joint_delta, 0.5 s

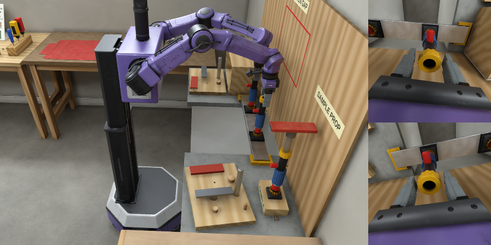R joints 130 -12 6 63 25 -78 34, 620 -121 1046, 1 0 -100, 0 100 0, 57. L joints 108 19 69 63 -36 -102 65, 617 119 1048, 0 0 -100, 12 99 0, 57. Torso joints 787. Base. Camera 283 -1321 1808, -2 80 -60, 100 4 1

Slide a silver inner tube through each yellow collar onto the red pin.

R605545495598495488468500 L573603497599538447523500 B500500500
